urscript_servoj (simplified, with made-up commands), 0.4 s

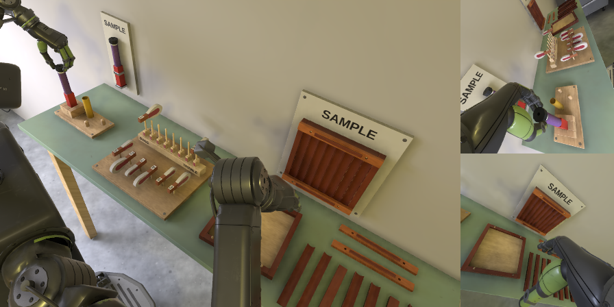R joints 114 76 -73 117 -91 95 -140, 402 -334 258, 1 -1 -100, 100 0 1, 96, tips 15 -12 123, 21 106 124, 4 106 125, -13 107 122, -28 104 102. L joints 63 100 -39 83 124 -93 -53, 324 535 205, 1 0 -100, -70 72 -1, 25, tips 15 -26 124, 23 -66 125, 6 -66 125, -10 -43 56, -22 -41 51. Torso joints 309. Base. Camera 83 -521 772, 53 48 -70, 74 -67 9
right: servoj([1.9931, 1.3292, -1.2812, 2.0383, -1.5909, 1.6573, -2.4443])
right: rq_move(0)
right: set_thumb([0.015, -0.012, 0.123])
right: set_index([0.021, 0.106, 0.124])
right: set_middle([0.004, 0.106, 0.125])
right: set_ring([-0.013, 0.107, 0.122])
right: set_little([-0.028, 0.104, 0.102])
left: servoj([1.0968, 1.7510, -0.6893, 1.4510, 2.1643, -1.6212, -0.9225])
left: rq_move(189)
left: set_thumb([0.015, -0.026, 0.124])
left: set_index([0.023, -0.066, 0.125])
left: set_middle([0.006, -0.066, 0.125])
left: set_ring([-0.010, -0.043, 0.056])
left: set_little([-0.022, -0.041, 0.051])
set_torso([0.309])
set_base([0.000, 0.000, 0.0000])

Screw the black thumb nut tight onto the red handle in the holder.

left: servoj([1.1187, 1.5529, -0.5519, 1.2789, 2.0828, -1.9478, -1.1679])
left: rq_move(231)
left: set_thumb([0.015, -0.043, 0.120])
left: set_index([0.023, -0.057, 0.123])
left: set_middle([0.006, -0.058, 0.123])
left: set_ring([-0.011, -0.042, 0.056])
left: set_little([-0.021, -0.040, 0.052])
set_base([0.000, 0.000, -0.0002])
